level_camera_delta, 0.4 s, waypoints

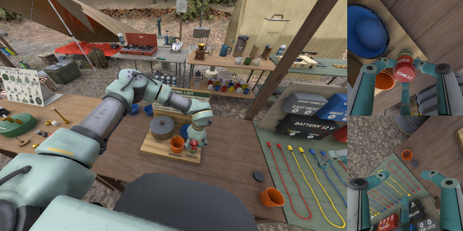R 463 326 110, 0 100 0, -13 0 99, 77, tips 0 -47 147, 41 24 146, -40 23 146. L 111 561 339, -1 100 0, 91 0 -41, 42, tips 0 28 145, 25 -15 145, -26 -14 146. Base. Head 13 45. Camera 673, 0 71 70, 100 0 0

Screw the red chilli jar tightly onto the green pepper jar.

R500500501500500500501t500500500i501500500m500500500 L499514500499618500485t500474488i466520479m535519478 B500500500 E499500
